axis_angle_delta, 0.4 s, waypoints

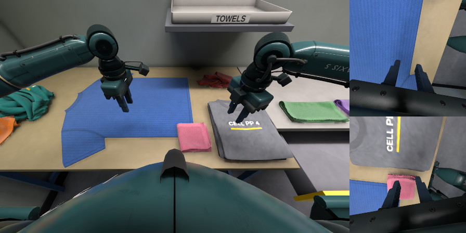R 385 -208 984, 1 -1 -100, -94 -34 0, 34. L 435 173 986, 0 1 -100, -100 9 0, 34. Base. Head 0 50. Camera 106 -1 1309, 64 0 -77, 0 -100 0

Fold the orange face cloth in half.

right position: 0.0 0.0 0.0
left position: 0.0 0.0 0.0; rotation: -1.00 -0.02 -0.07 0.1
base: -0.1 4.8 0.1
